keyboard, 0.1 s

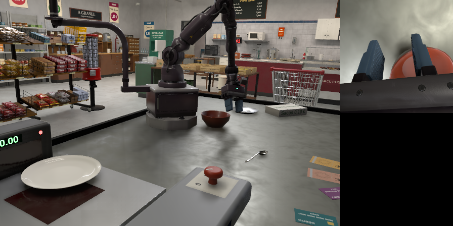R 292 275 1181, 3 88 -48, -91 -17 -37, 42. Camera 360, 1 25 97, 100 -3 0

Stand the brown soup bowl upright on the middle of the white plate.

> a2 r1 w20 e2
